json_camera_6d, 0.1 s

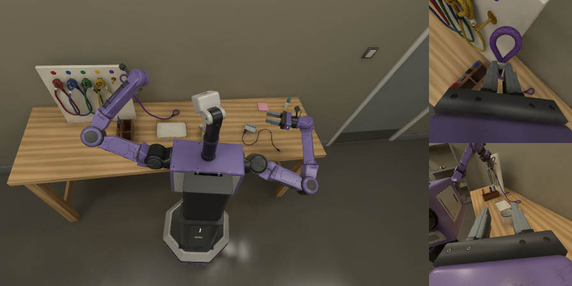R 301 -144 1339, -98 -20 8, 21 -79 58, 42. L -455 -300 1288, -51 0 86, 72 -54 43, 16. Base. Camera 1283, 11 -57 -82
{"right": {"position": [0.301, -0.144, 1.339], "rotation": [0.054, -0.582, -0.811, 0.210, -0.788, 0.579], "gripper": 0.042}, "left": {"position": [-0.455, -0.300, 1.288], "rotation": [-0.463, -0.840, -0.283, 0.722, -0.542, 0.430], "gripper": 0.016}, "base": [0.000, 0.000, 0.000]}

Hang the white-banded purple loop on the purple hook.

{"right": {"position": [0.301, -0.144, 1.340], "rotation": [0.054, -0.583, -0.811, 0.210, -0.787, 0.580], "gripper": 0.042}, "left": {"position": [-0.500, -0.281, 1.276], "rotation": [-0.452, -0.849, -0.273, 0.715, -0.528, 0.459], "gripper": 0.000}, "base": [0.000, 0.000, 0.000]}
